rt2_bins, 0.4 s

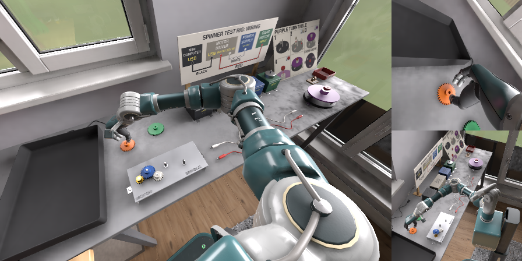R 603 -27 46, 1 0 -100, 82 57 1, 29, tips 15 25 124, 24 68 125, 6 69 125, -10 40 66, -22 39 59. Base. Camera 116 -48 554, 52 -38 -77, -59 -81 0

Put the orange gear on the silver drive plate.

0 122 127 111 128 128 128 183 128 130 128 128 127 128 128 126 128 128 128 128 128 128 128 128 128 128
